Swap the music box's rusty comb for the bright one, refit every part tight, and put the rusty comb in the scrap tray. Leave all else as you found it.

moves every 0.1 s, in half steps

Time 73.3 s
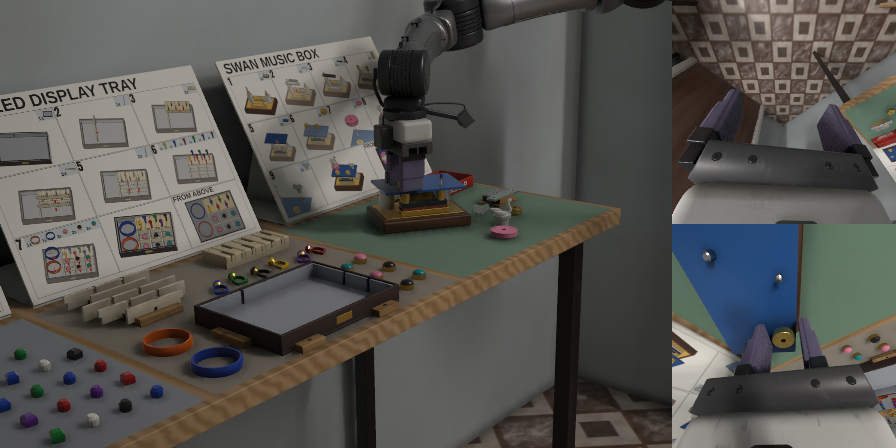C517 R525602635500600500526500403035e552543711 L674565607500600500401500513094e755528617

R500500500500614500500
R500500502502614500500
R500500500500616500500
R500500500500616500500
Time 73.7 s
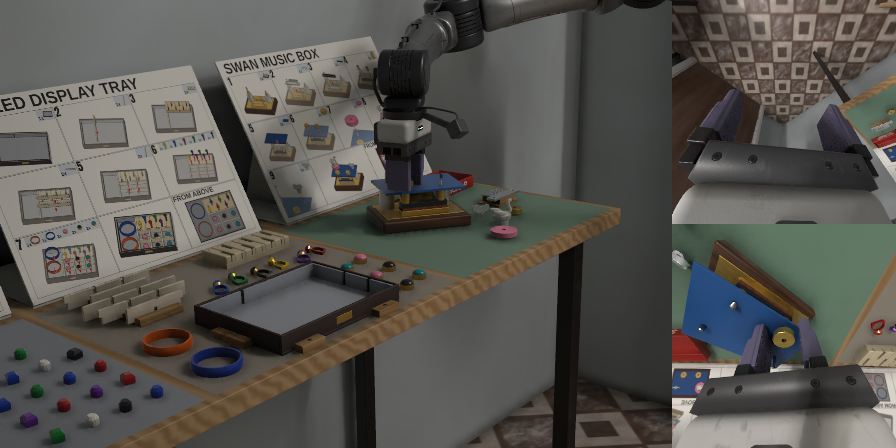C517 R524602635500600500443500418035e552544711 L674565607500600500401500513094e755528617

R502500500500614500500e500496500
R500500500500614500500
R500500500500614500500
R500500500500614500500
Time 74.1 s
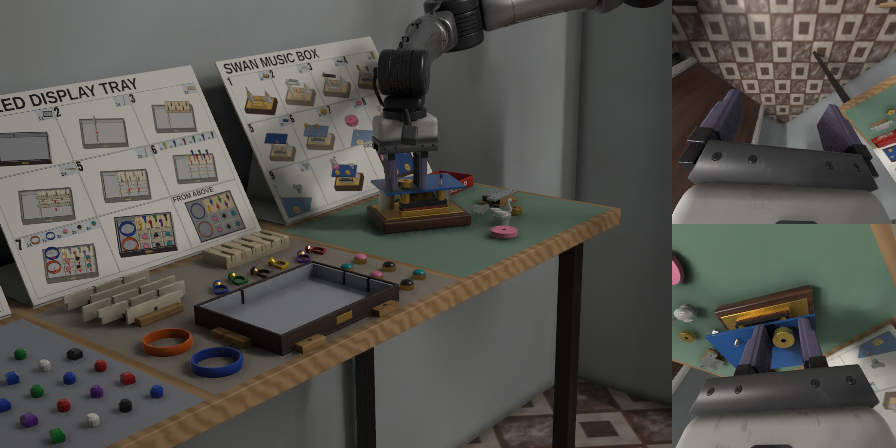C517 R524602635500600500400500492035e552544711 L674565607500600500401500513094e755528617

R500500500500614500500
R500500500500614500500
R500500500500614500500
R500500500500614500500e500498500
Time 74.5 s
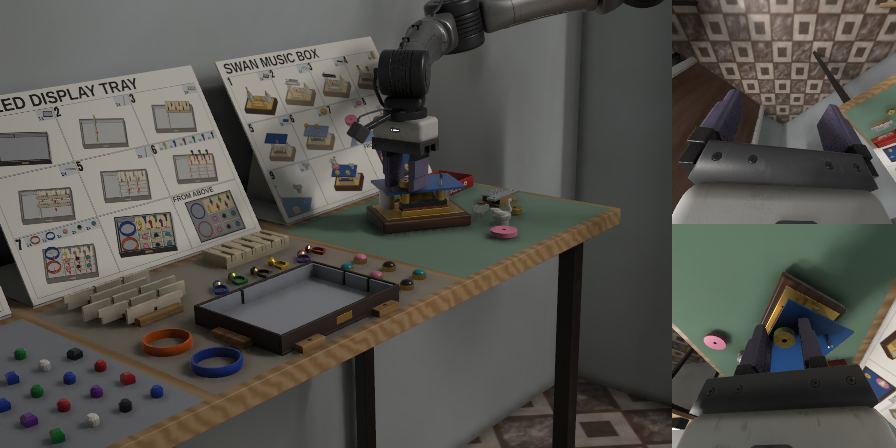C517 R525602635500600500429500571035e553545711 L674565607500600500401500513094e755528617

R500500500500616500500
R498500500498614500500
R500500500500614500500
R500500500500616500500
